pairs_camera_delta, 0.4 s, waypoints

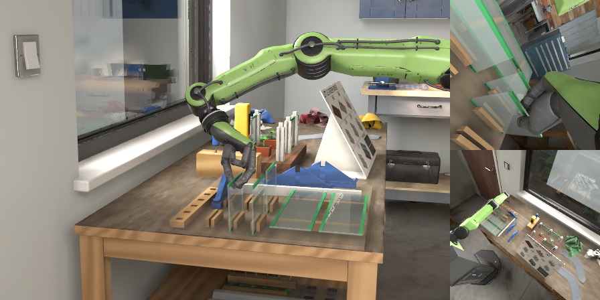R 26 73 1407, -11 94 -31, 97 3 -26, 0, tips 15 38 124, 23 53 125, 7 53 125, -10 38 62. Base. Camera 451, 0 -98 -19

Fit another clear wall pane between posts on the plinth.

position x=+1 y=-97 z=-19 thumb thumb_x=+1 thumb_y=+8 thumb_z=-2 index index_x=-1 index_y=-4 index_z=-2 middle middle_x=-1 middle_y=-4 middle_z=-2 ring ring_x=+0 ring_y=+0 ring_z=+0 | base forward=+0 left=+0 turn_left=+0.0
